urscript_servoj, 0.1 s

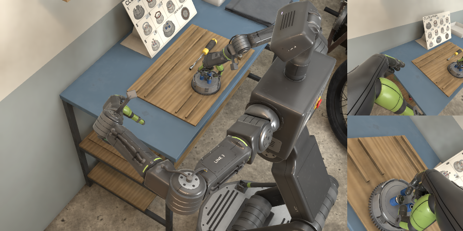R joints 35 66 -61 125 35 -51 39, 411 -220 75, 5 -2 -100, 90 43 4, 12, tips 18 28 106, 18 66 107, 6 43 74, -10 41 65, -21 39 59. L joints -16 104 19 101 146 -55 -5, 424 306 358, -21 -61 -77, -94 33 -1, 96, tips 15 12 123, 21 -106 124, 4 -106 125, -13 -107 122, -28 -104 102. Torso joints 466. Base. Camera -167 980 1434, 34 -53 -78, -84 -55 1
servoj([0.6187, 1.1563, -1.0709, 2.1749, 0.6155, -0.8889, 0.6838]) # right
rq_move(224) # right
set_thumb([0.018, 0.028, 0.106]) # right
set_index([0.018, 0.066, 0.107]) # right
set_middle([0.006, 0.043, 0.074]) # right
set_ring([-0.010, 0.041, 0.065]) # right
set_little([-0.021, 0.039, 0.059]) # right
servoj([-0.2833, 1.8100, 0.3268, 1.7622, 2.5485, -0.9631, -0.0849]) # left
rq_move(0) # left
set_thumb([0.015, 0.012, 0.123]) # left
set_index([0.021, -0.106, 0.124]) # left
set_middle([0.004, -0.106, 0.125]) # left
set_ring([-0.013, -0.107, 0.122]) # left
set_little([-0.028, -0.104, 0.102]) # left
set_torso([0.466])
set_base([0.000, 0.000, 0.0000])

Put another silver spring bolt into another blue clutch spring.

servoj([0.6298, 1.1618, -1.0656, 2.1867, 0.6312, -0.9017, 0.6814]) # right
set_middle([0.007, 0.043, 0.074]) # right
set_ring([-0.010, 0.041, 0.066]) # right
set_base([0.000, 0.000, -0.0001])
